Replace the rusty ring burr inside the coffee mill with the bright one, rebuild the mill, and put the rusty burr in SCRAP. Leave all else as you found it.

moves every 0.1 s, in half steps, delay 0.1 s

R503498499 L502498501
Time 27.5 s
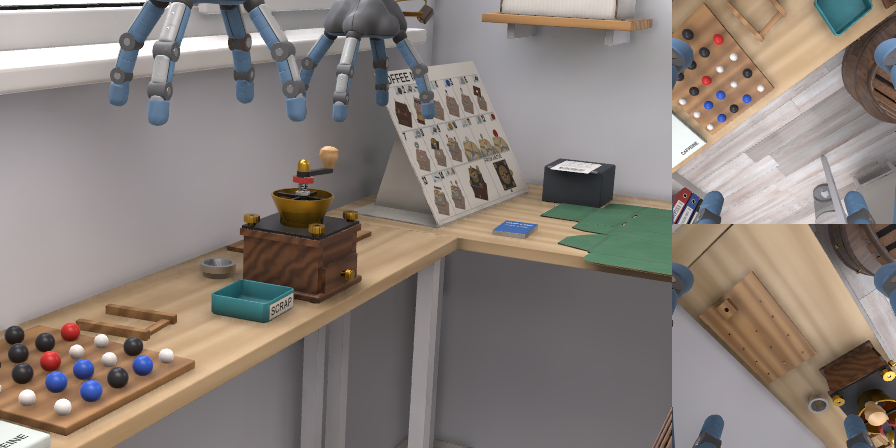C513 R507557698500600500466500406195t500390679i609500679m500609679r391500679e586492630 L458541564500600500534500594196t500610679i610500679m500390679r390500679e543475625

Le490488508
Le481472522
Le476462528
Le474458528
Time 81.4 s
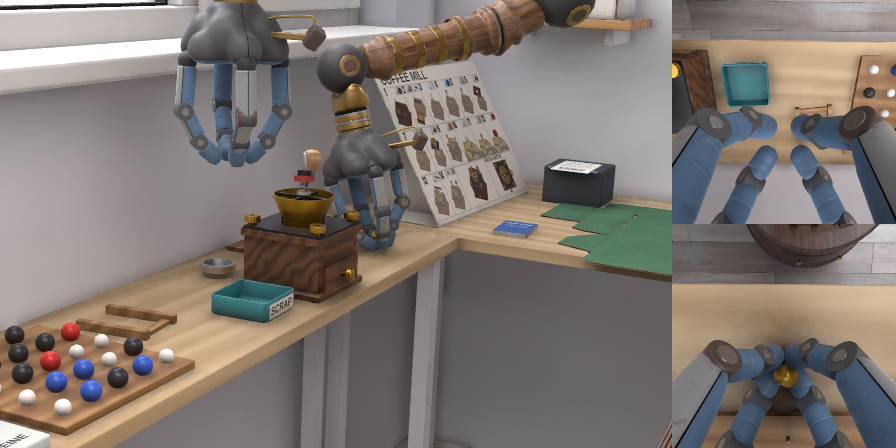C513 R516611693525596487407520468009t500486679i514500679m500514679r486500679e593512734 L464559590500600499531499405025t500522679i522500679m500478679r478500679e496458496

Rt500498500i502500500m500502500r497500500
Rr499500500
Rt500498500i502500500m500503500r498500500
R503496499t500498500i502500500r497500500
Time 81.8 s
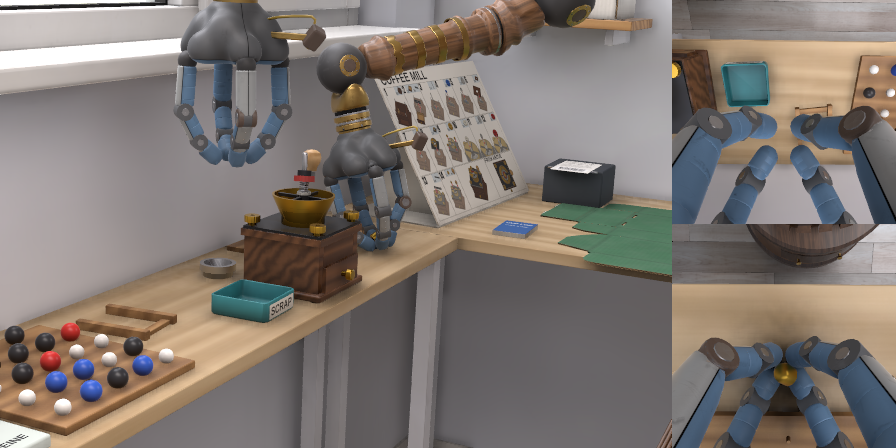C513 R516611693525596487407520468012t500484679i516500679m500516679r484500679e593512734 L464559590500600499531499405025t500522679i522500679m500478679r478500679e496458496

Ri502500500
R504498502r499500500
Rt500498500i503500500m500502500r498500500
Rt500497500m500503500
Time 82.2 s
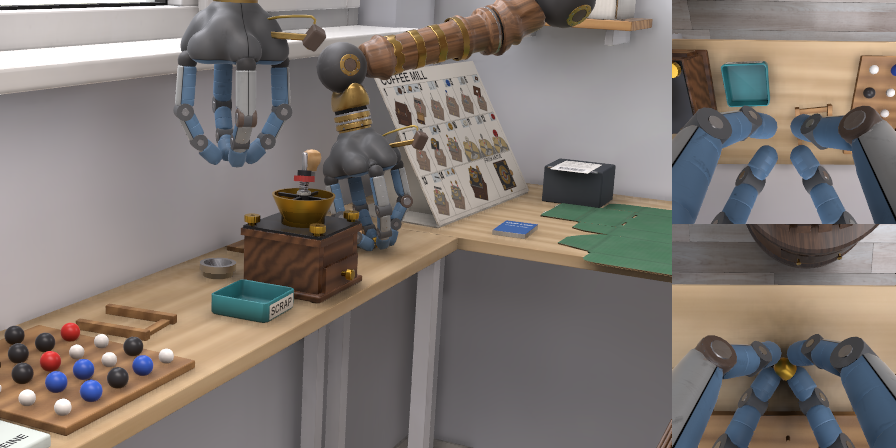C513 R516611693525596487407520468016t500482679i518500679m500518679r481500679e593512734 L464559590500600499531499405025t500522679i522500679m500478679r478500679e496458496

Rm500502500
hold
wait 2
R505500498505502509500t500497500i504500500m500504500r496500500
R508500497509504518500
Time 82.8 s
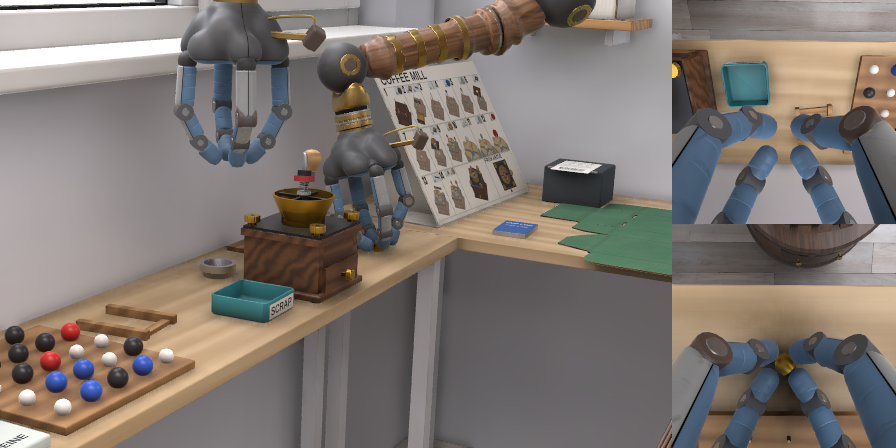C513 R516611693522597488407518469022t500479679i521500679m500521679r479500679e595512734 L464559590500600499531499405025t500522679i522500679m500478679r478500679e496458496

R509500495512506521500
R508502497512504521500
R508504497512502521500
R505504498510502520500
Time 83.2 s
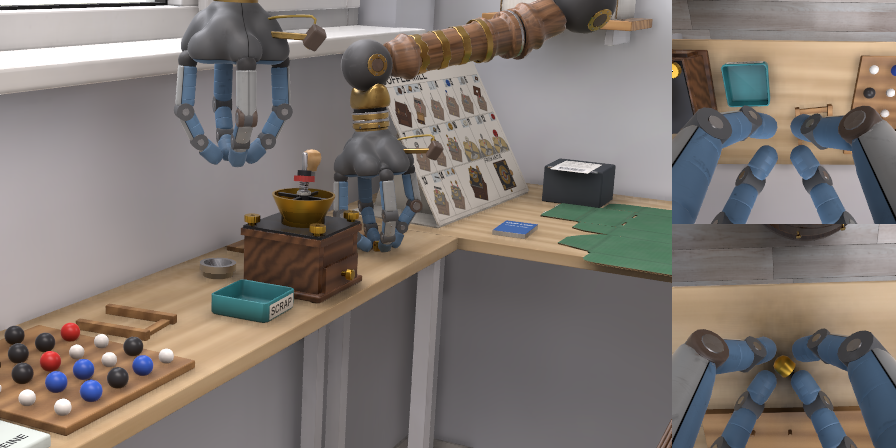C513 R517611692508600496404506472028t500476679i524500679m500524679r476500679e606514735 L464559590500600499531500405025t500522679i522500679m500478679r478500679e496458496

R503502497506500511500
R503500499
Rt500499500
hold
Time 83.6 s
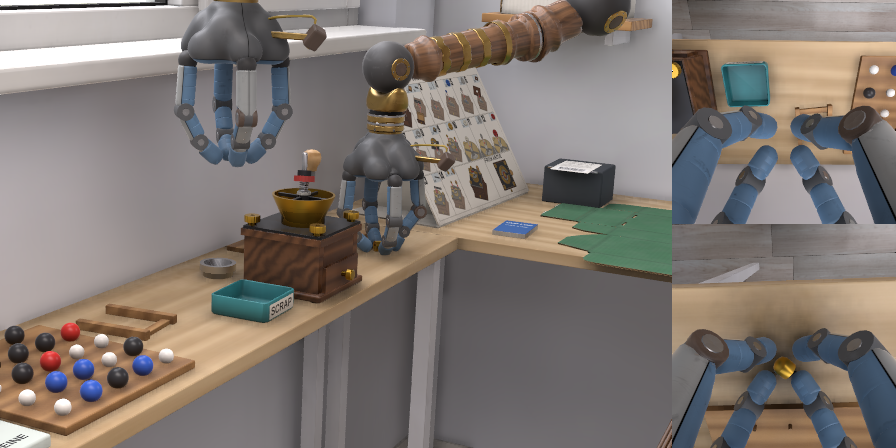C513 R517612692501600500404500473028t500476679i524500679m500524679r476500679e608515735 L464559590500600499531500405025t500522679i522500679m500478679r478500679e496458496

Rt500503500i497500500m500497500r502500500
Rt500505500i495500500m500495500r505500500
Rt500505500
Rt500505500i495500500m500495500r505500500
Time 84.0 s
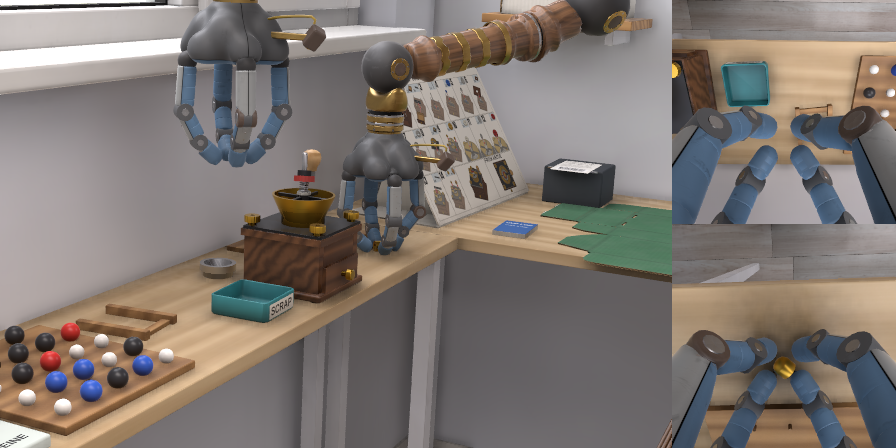C513 R517612692501600500404501473020t500480679i521500679m500520679r479500679e608515735 L464559590500600499531499405025t500522679i522500679m500478679r478500679e496458496

Rt500505500i495500500m500495500r505500500
Rt500505500i495500500m500495500r505500500
Rt500506500i494500500m500495500r505500500
Rt500502498i497500498m500497498r503500498
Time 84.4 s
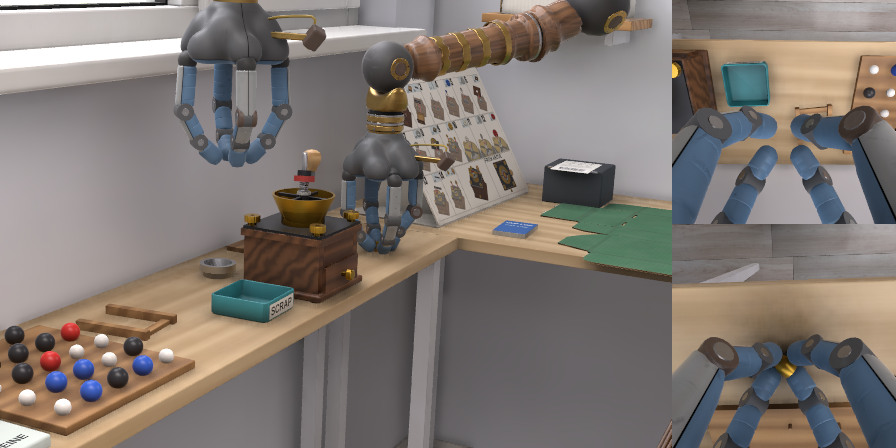C513 R517611692501600500404501473013t500484680i517500680m500517680r483500680e608514735 L464559590500600499531500405025t500522679i522500679m500478679r478500679e496458496

Rt500506496i491500495m500491495r508500495
Rt500509493i486500491m500486491r514500491
Rt500511494i485500491m500485491r515500491
hold
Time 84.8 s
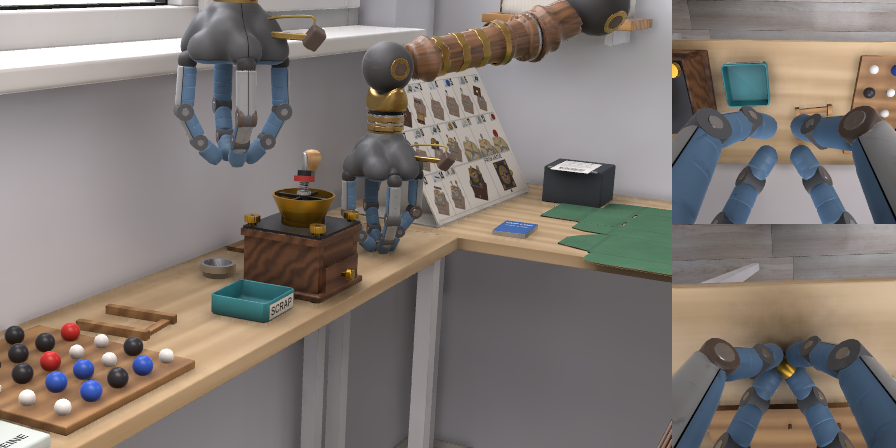C513 R517612692501600499404501473010t500485678i516500679m500515678r484500678e608515735 L464559590500600499531499405025t500522679i522500679m500478679r478500679e496458496

Rr514500492
hold
hold
R502484501
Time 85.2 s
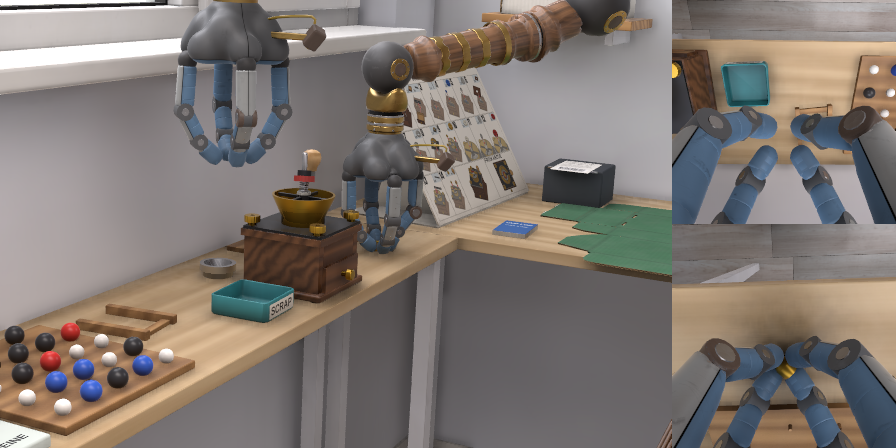C513 R517612692501600499404501473010t500486679i515500679m500515678r484500678e608515735 L464559590500600499531499405025t500522679i522500679m500478679r478500679e496458496

R502472501499494502500
R505472498499464502500
R511480494500432500500
R513486491500418500500e455446554
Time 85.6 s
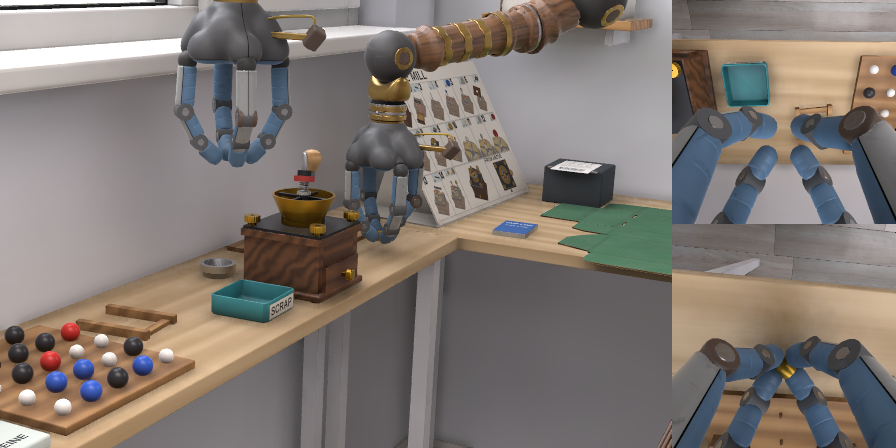C513 R518607692500600500415500448010t500486679i515500679m500515678r484500678e606509742 L464559590500600499531500405025t500522679i522500679m500478679r478500679e496458496

R514492489500414500500
R516494490500414500500
R517496488498416499500
R517498488498416499500
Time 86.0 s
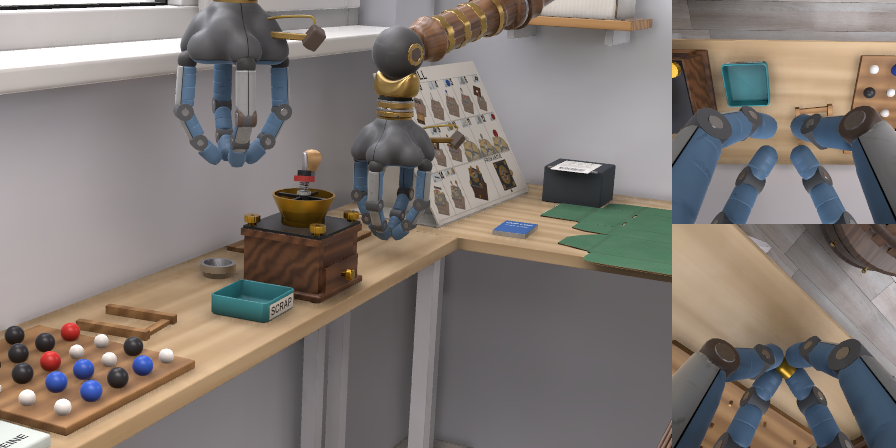C513 R521605689500600500473500404010t500486679i515500679m500515678r484500678e596497751 L464559590500600499531499405025t500522679i522500679m500478679r478500679e496458496

R518500491500416500500
R516502490500418500500
R514504489498418499500
R512510492498428499500
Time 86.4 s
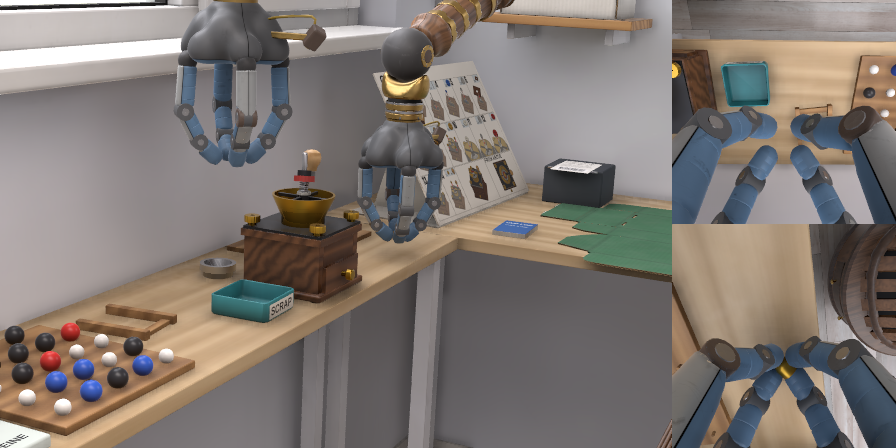C513 R524607686500600500536500407010t500486679i515500679m500515678r484500678e584486756 L464559590500600499531499405025t500522679i522500679m500478679r478500679e496458496

R509516495498444499500
R505520498500468500500
R503522499500490500500
R502514501
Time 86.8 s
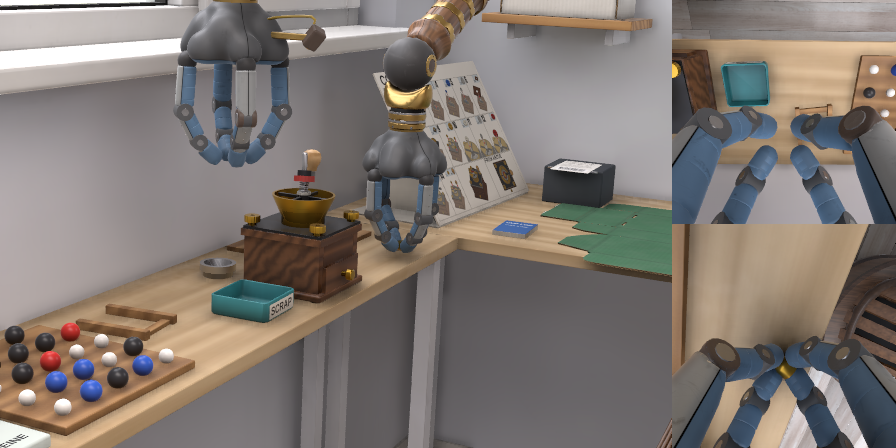C513 R525611686501600500555500416010t500486679i515500679m500515678r484500678e578483755 L464559590500600499531499405025t500522679i522500679m500478679r478500679e496458496

hold
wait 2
Rt500505497i493499496m500493496r507500496
Rt500499500i499500500m500499500r501500500
Ri501500500m500501500r499500500
